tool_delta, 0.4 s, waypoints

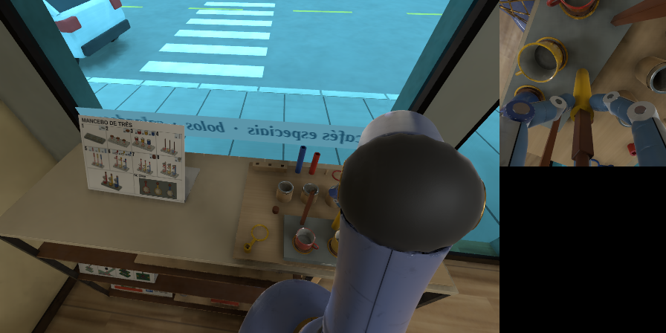R 290 535 355, 0 100 1, 12 -1 99, 19, tips 0 -18 146, 15 9 145, -15 8 145. Base. Camera 699, 0 72 70, 100 0 0

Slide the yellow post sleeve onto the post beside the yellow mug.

R500500491500500500505t500497500i501501500m498501500 B500500500
